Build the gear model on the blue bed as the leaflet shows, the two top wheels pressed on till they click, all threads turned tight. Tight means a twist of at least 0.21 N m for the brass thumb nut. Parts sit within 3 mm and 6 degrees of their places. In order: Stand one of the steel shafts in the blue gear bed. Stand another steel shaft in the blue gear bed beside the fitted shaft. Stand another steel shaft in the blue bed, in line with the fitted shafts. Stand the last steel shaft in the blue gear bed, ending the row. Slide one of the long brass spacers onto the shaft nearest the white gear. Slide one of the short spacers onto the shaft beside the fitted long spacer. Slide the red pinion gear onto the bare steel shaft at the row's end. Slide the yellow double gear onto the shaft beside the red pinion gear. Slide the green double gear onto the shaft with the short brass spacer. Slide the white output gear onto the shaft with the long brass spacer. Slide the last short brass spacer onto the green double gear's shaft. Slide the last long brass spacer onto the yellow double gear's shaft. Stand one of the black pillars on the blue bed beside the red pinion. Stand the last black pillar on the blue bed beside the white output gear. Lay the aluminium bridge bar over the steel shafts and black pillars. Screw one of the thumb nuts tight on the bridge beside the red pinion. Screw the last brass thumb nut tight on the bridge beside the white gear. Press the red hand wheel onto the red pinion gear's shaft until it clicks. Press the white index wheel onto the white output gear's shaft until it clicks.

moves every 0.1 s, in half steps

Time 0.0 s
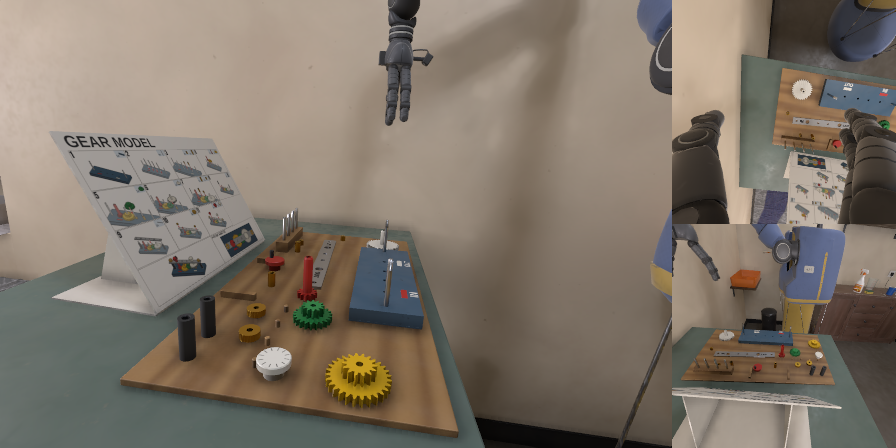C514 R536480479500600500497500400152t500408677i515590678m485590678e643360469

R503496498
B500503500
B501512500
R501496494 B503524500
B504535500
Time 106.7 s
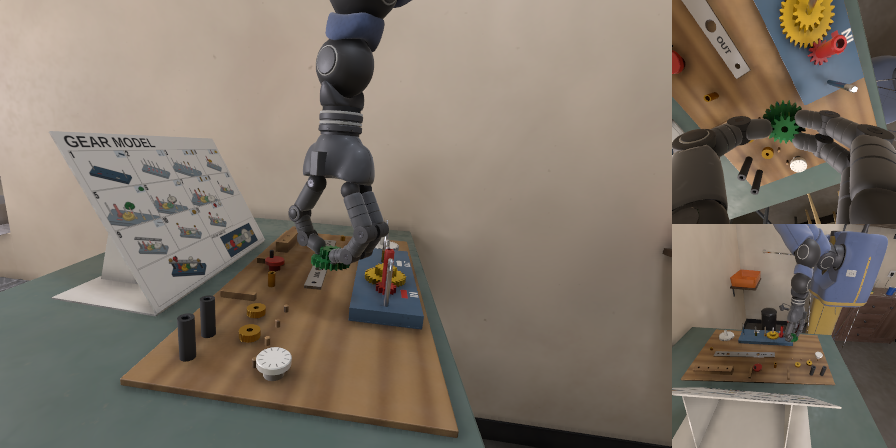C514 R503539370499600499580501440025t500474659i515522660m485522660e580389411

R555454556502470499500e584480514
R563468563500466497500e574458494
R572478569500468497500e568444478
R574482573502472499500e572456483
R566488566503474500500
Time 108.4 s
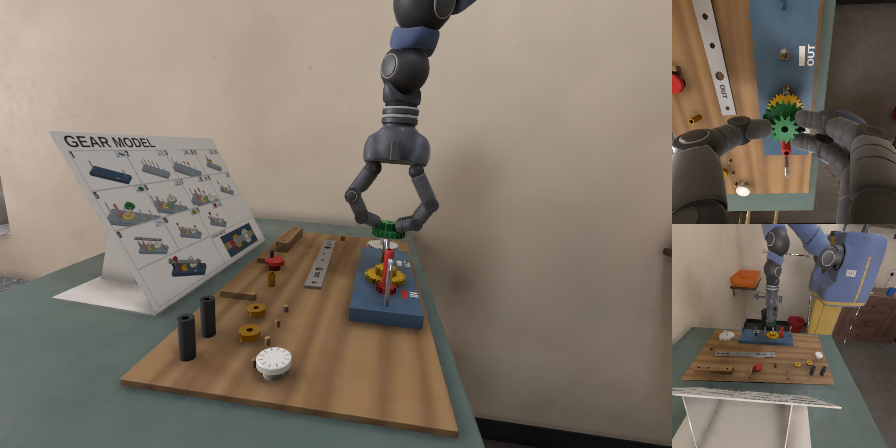C514 R527536395500600500598500480025t500474659i515522660m485522660e610378410

hold
R504498509500506500500
R506500523500512500500
R508500536500518500500
R510502537500520500500
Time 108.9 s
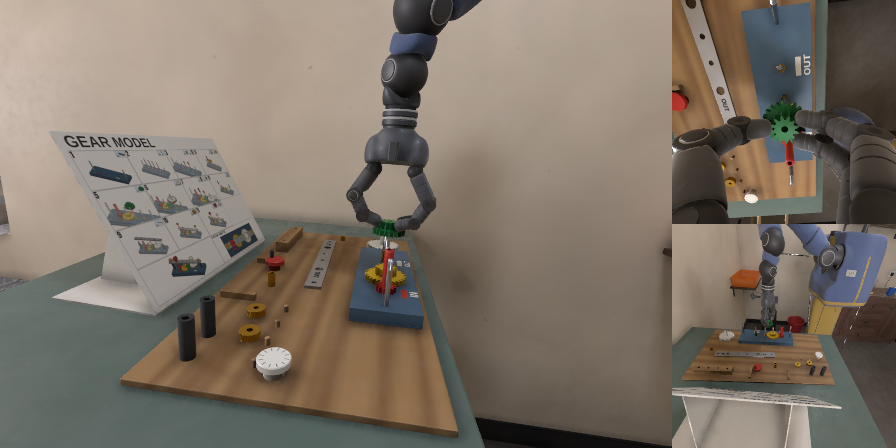C514 R528536401500600500596500470025t500474659i515522660m485522660e612379411

R507510524
R504516509501504502500
hold
R502500499
hold
R502498496
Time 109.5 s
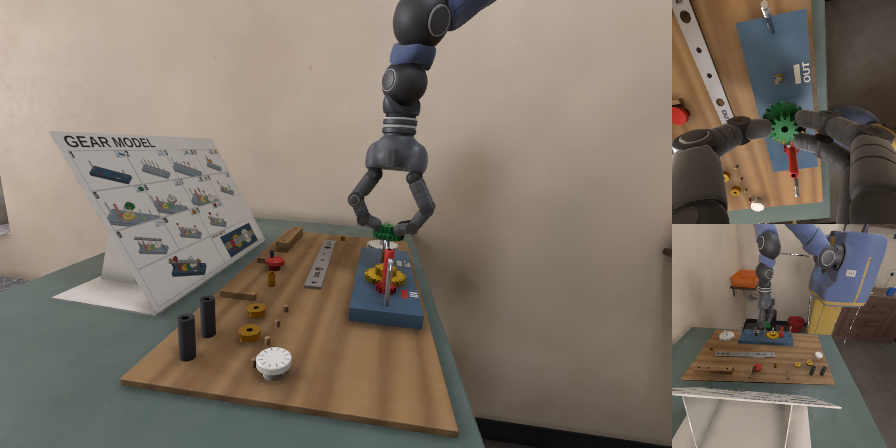C514 R528539403500600500594500467025t500474659i515522660m485522660e613381413

hold
R502502499e491504501
R502506499
R502508499
R502508499
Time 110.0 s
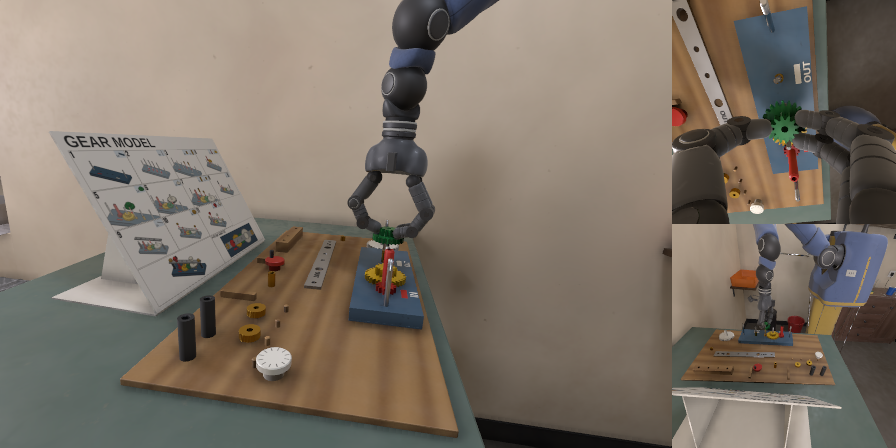C514 R528541403500600500594500467025t500474659i515522660m485522660e612382413

R503508498
R502508496
R500506497
R502506499i500496498
R502508499
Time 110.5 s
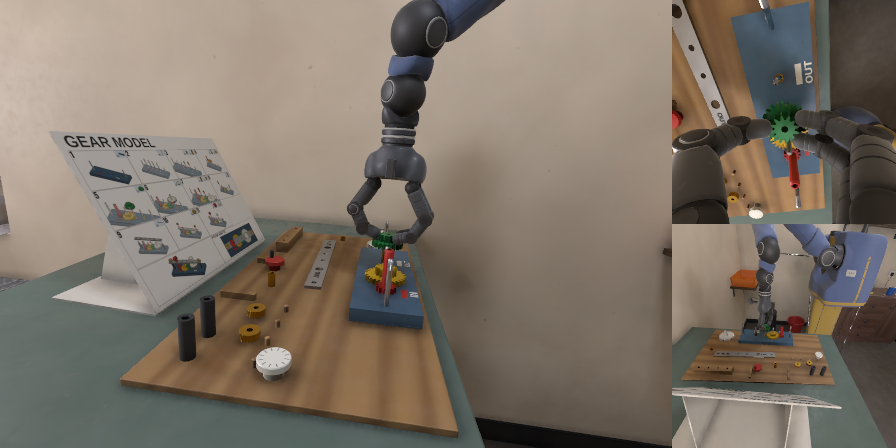C514 R528544403500600500594500467025t500474659i515522660m485522660e611384415

R503508498
R500508497
R500508497
R502508499
R503508498
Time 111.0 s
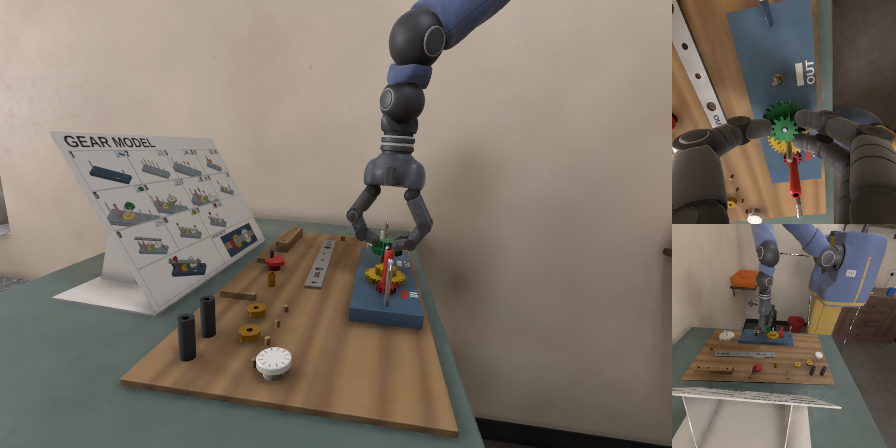C514 R528547403500600500594500467025t500474659i515522660m485522660e609386416

R502508496
R500508497
R502508499
R502508499
R502506499
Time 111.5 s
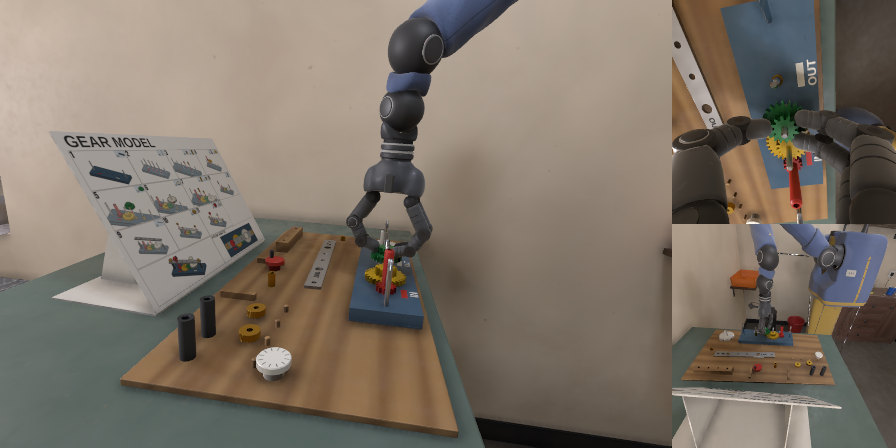C514 R528550403500600500594500467025t500474659i515522660m485522660e608388417

R500506497
R502508496
R503508498
R502508499
R500506497
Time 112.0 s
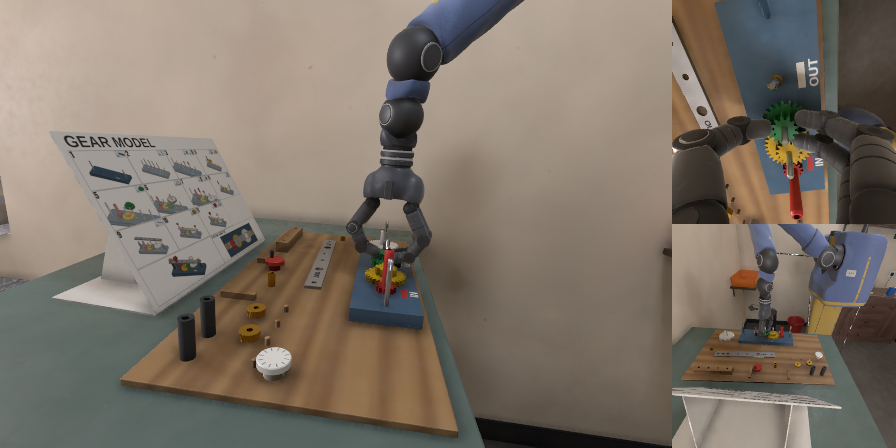C514 R528553403500600500594500467025t500474659i515521659m485522660e607390419

R502496499
hold
hold
hold
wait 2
Rt500502499i500498499m500498500
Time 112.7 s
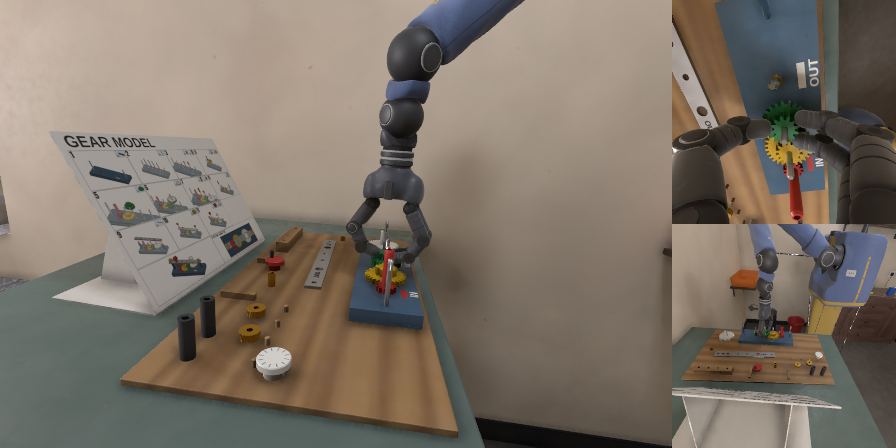C514 R528553403500600500594500467025t500474659i515521659m485522660e607390419

R500498497t500501500i500499500m500499500
Rt500499500i500501500m500501500
Rt500498500i500502500m500502500
Rt500497500i500503500m500503500
Rt500496500i500504500m500504500
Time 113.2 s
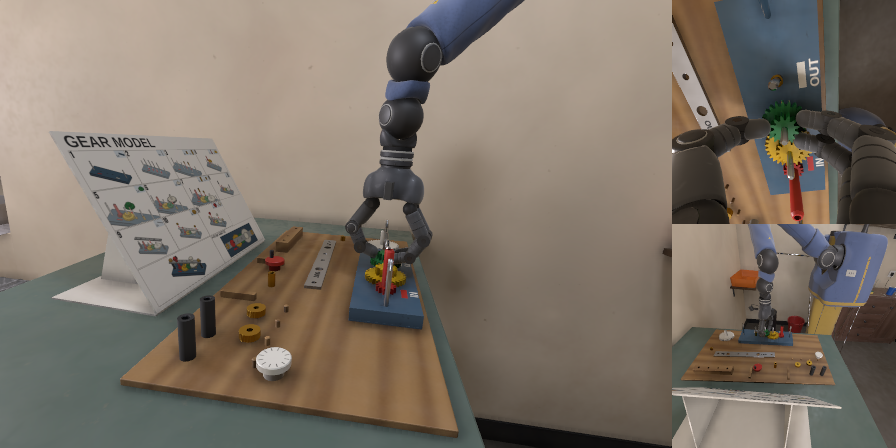C514 R528553403500600500594500467029t500472659i515524660m485523660e607391419

Rt500491501i500509500m500511500
Rt500491501m500512500
Rt500492501m500511500
Rm500507500
Rt500499500m500501500
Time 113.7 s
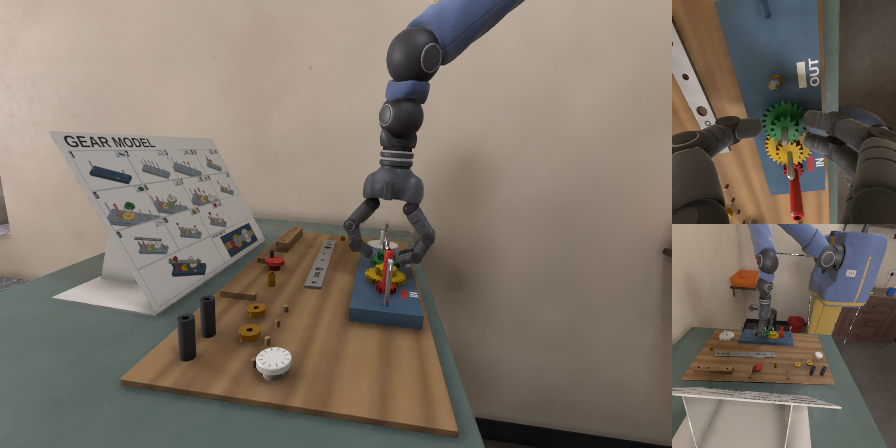C514 R528553403500600500594500467050t500462660i515532660m485536660e607391419

Rt500507499i500496499m500493499
R500494497t500503500i500499500m500497500
R500482497t500507498i500495499m500494499
R503468498t500505498
R503444505t500500499i500503501m500500501
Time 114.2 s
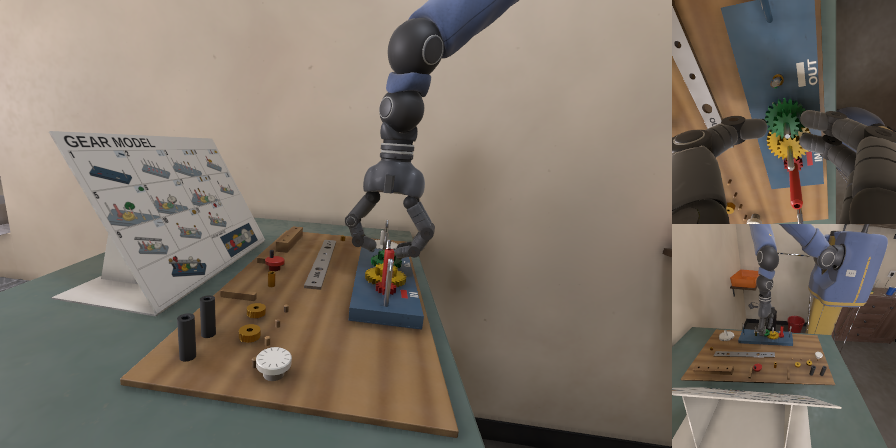C514 R528549403500600500594500467037t500469658i515528659m485530659e609388418

R505424514t500502501i500499501m500499501
R508434546t500504501i500496501m500496501
R513460584499498498500i500496500e523480488
R513486608499496498500t500504500i500496500m500495500
R514498616t500502499i500498499m500498499
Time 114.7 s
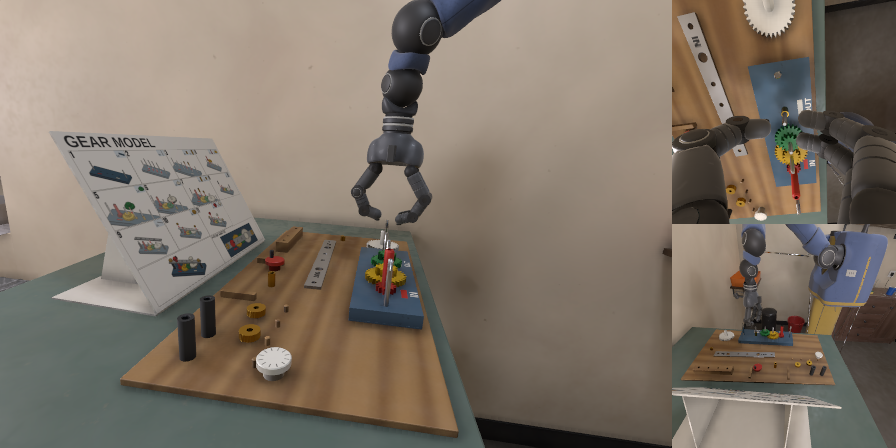C514 R531538422500600499595500469030t500473659i515525660m485526660e616380413

R513504614t500499500i500499500m500498500
R514504613503498500500t500501499i500497499m500497499
R516508609t500508496i500492497m500492497
R514512603503498500500t500501500i500499500m500499500
R511522588501498502500i500502501m500502501e481530518
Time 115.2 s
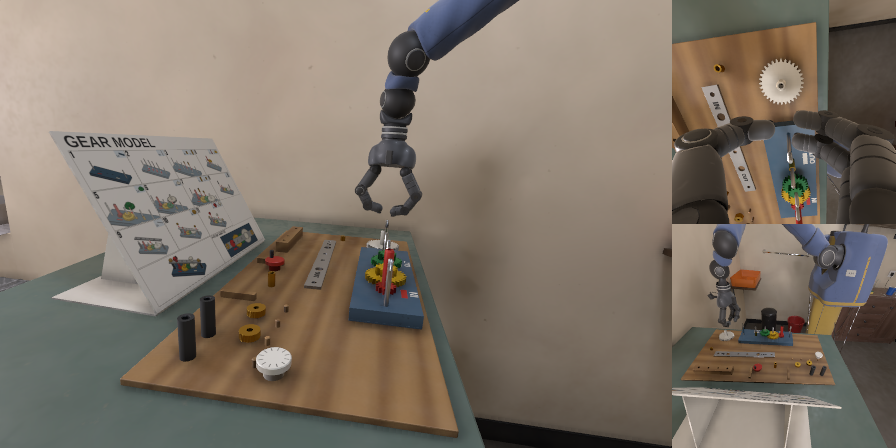C514 R534541452500600499595500470021t500477657i515521658m485521659e616385416

R510528569503496500500m500504502e478534521
R507532541503498500500e482536520
R503530518
R502522503
R502512499
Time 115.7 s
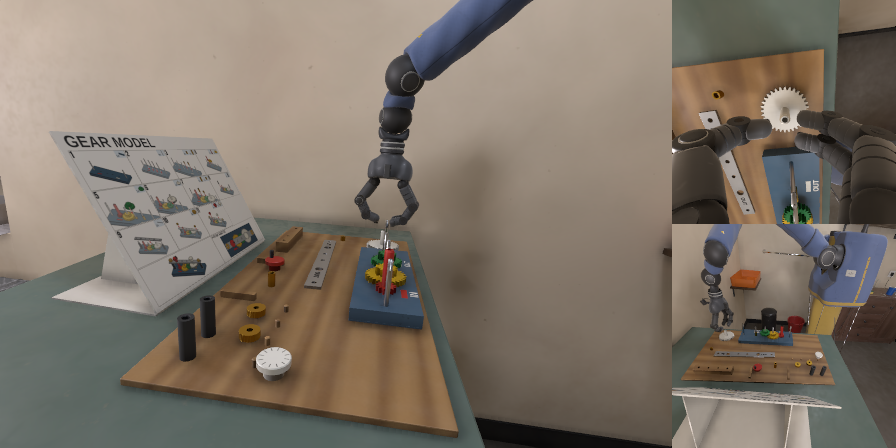C514 R535549460500600500596500471028t500474658i515524660m485524660e613391419

R502506496
R500504497
hold
hold
hold
R502506496
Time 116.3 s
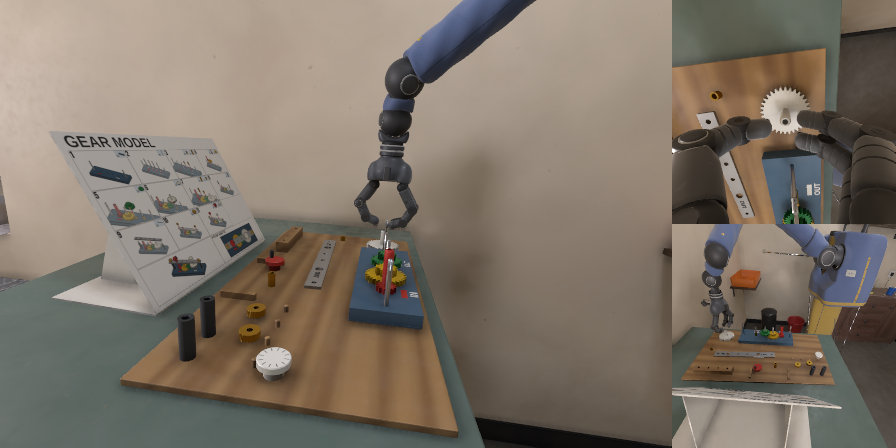C514 R535550460500600500596500471028t500474658i515524660m485524660e613392420

R501518494
R499528496
R500532497
R502526499
R502516499
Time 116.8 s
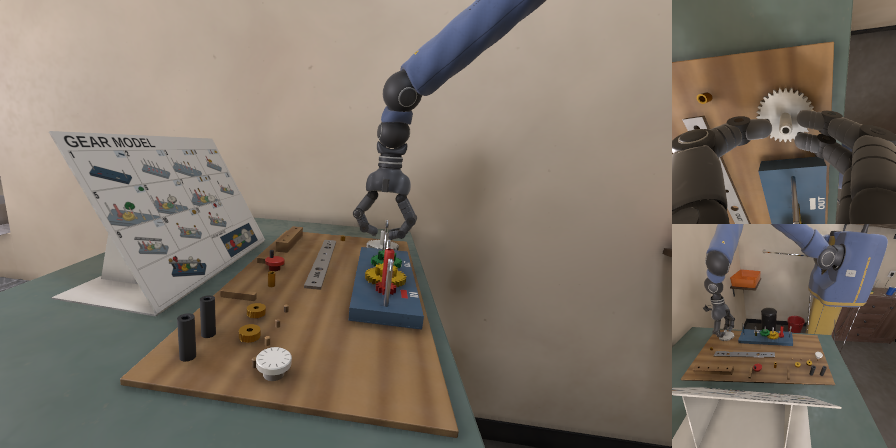C514 R534558460500600500596500471028t500474658i515524660m485524660e611397423

hold
R502498496
Rt500506500i500496500m500496500
Rt500507500m500495500
Ri500496500
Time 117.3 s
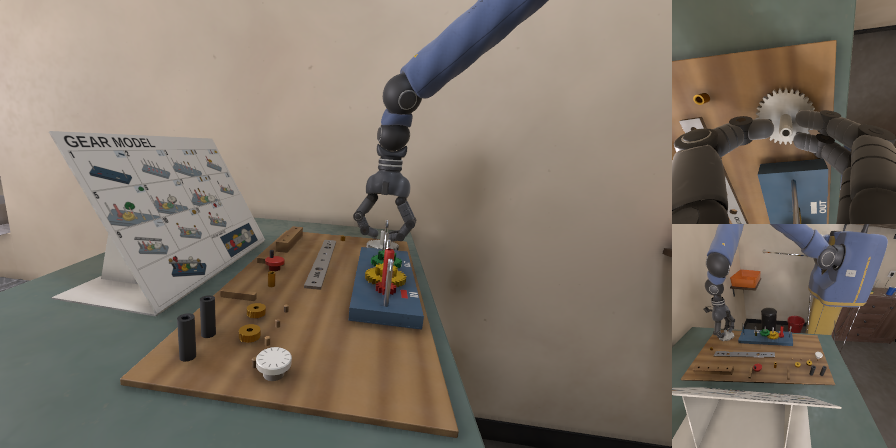C514 R534559460500600500596500471021t500478658i515522660m485522660e611398423

Ri500496500m500495500
Rt500502500i500496500m500495500
Rt500502500i500496500m500495500
Rt500503500i500496500m500495500
Rt500503500i500496500m500495500
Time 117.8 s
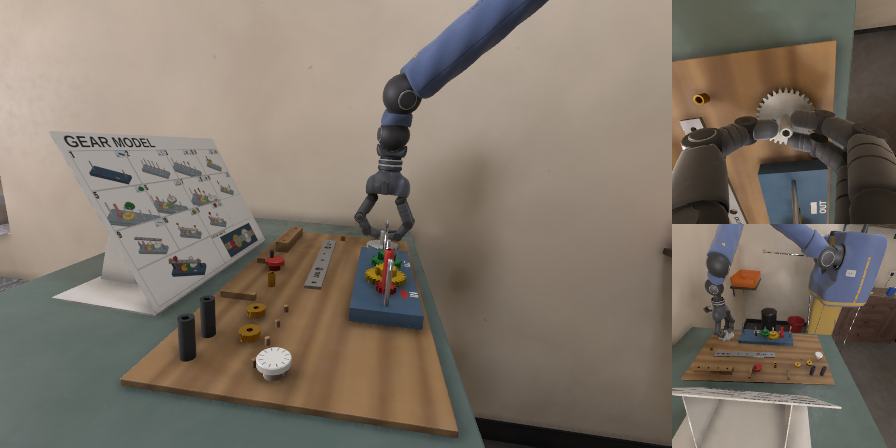C514 R534559460500600500596500471011t500482659i515516660m485515660e611398423

Rt500504500i500496500m500495500
Rt500504500i500496500m500495500
Rt500499500i500500501m500495500
Rt500500499i500499500m500500499
Rt500502498i500498499m500500499
